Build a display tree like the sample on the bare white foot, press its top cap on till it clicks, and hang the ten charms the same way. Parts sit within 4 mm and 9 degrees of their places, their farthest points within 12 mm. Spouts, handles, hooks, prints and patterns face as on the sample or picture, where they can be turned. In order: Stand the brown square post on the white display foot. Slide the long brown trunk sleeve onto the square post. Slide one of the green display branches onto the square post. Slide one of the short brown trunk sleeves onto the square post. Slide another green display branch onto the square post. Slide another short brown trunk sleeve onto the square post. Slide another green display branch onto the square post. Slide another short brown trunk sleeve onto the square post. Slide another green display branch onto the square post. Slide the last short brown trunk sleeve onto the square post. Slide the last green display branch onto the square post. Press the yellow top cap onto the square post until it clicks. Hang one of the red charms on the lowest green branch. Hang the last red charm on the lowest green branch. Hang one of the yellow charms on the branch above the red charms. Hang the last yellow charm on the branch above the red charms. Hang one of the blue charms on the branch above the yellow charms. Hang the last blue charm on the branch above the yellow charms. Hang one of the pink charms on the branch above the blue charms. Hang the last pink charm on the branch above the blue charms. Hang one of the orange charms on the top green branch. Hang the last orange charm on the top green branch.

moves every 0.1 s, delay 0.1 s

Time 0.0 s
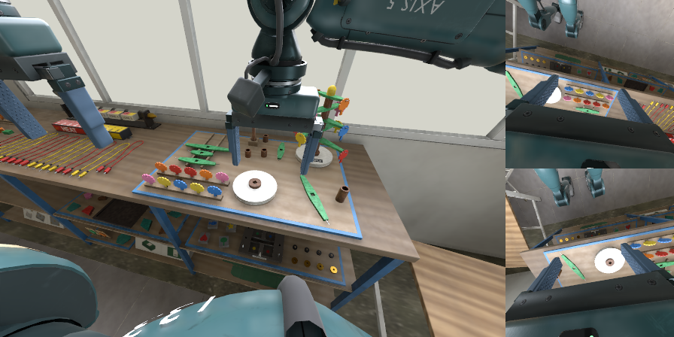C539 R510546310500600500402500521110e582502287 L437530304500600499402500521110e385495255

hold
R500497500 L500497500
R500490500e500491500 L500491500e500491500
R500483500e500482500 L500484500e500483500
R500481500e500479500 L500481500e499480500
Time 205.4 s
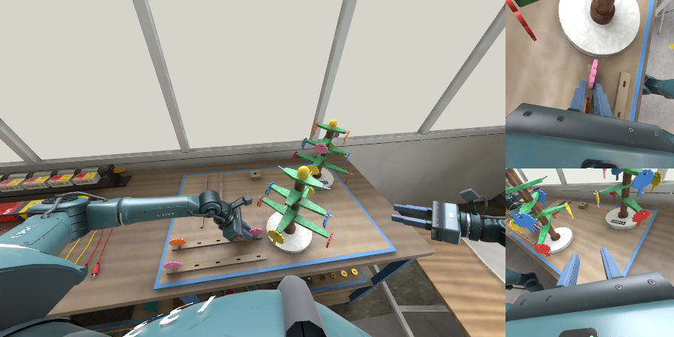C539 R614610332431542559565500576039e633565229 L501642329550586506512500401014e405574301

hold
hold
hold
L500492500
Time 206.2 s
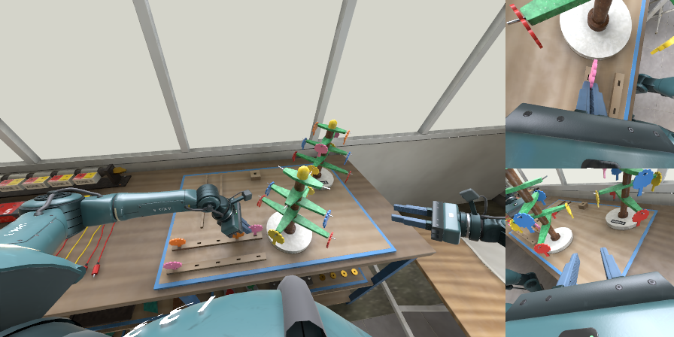C539 R614610332431542559565500576039e633565229 L500634329550586505510500400004e404571301

L493469491500511502500
L493471488500514502500
L495470486500517501500
L499468485500519500500e499483506
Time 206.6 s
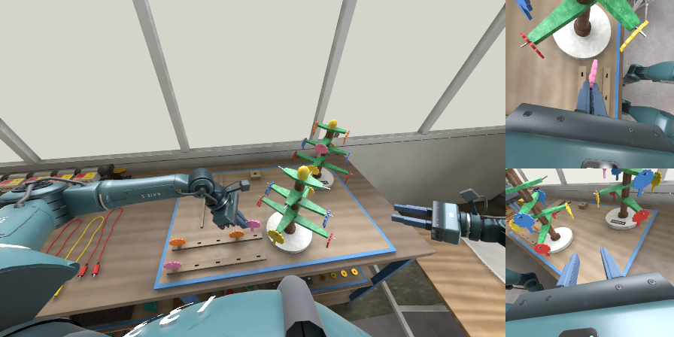C539 R614610332431542559565500576039e633565229 L497621325548588497493500400004e401565302

L505465484500519500500
L512465484500519499500
L519466485499519499500
L525467487499519499500
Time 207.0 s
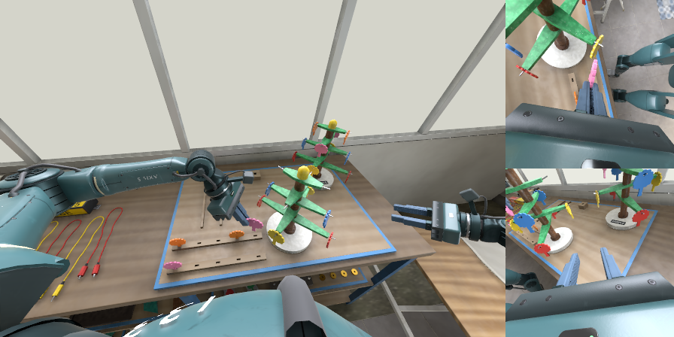C539 R614610332431542559565500576039e633565230 L500607318546587484466501406004e402559305

L529469490499519499500
L530473494499517499500
L529479499499514499500
L523488504500508500500
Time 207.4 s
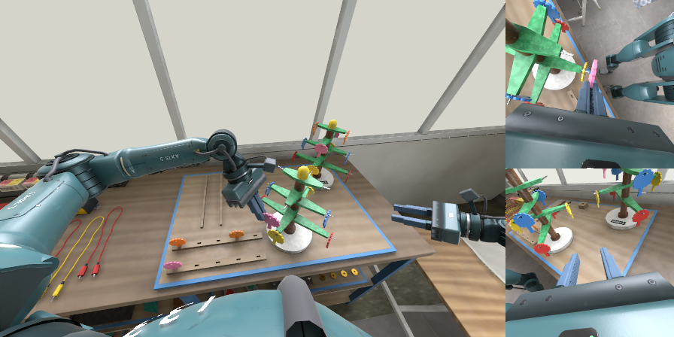C539 R614610332431543559565500576039e633565230 L512595315541586471443500418004e414556314

L516496507500504500500
L507500506
hold
L500500500
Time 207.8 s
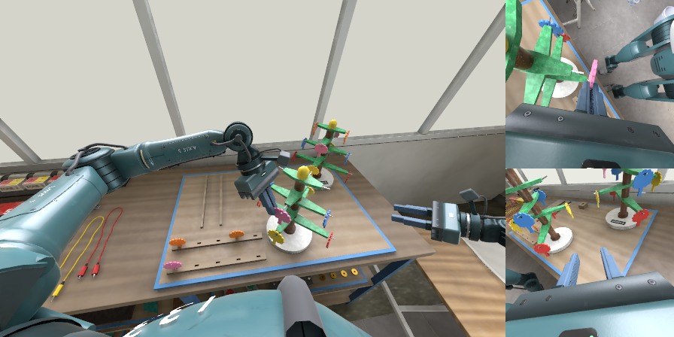C539 R614610332431543559565500576039e633565229 L517593317539586469439499421004e423556318

hold
hold
hold
L502502505501500500500
L505503509501501501500
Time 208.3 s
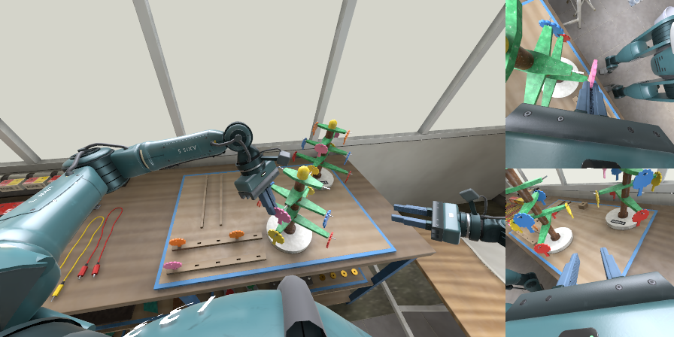C539 R614610332431543559565500576039e633565229 L517593317540586469439500421004e423556318

L507503510
L507503510
L506503509
L505503508
